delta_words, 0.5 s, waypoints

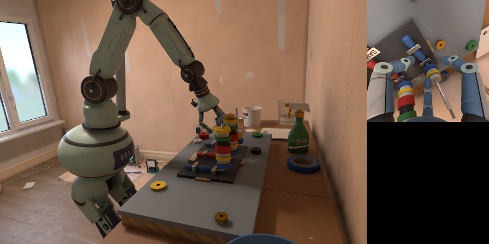R 124 282 971, 37 93 5, 92 -37 12, 61, tips 0 -38 147, 33 19 147, -33 19 146. Base. Camera 1196, -2 25 97, 100 8 0

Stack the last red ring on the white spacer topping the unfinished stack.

R left 55 down 39 away 162 tipnear 3 tipleft 21 open 1t500500500i500500499m500500500 B500500500
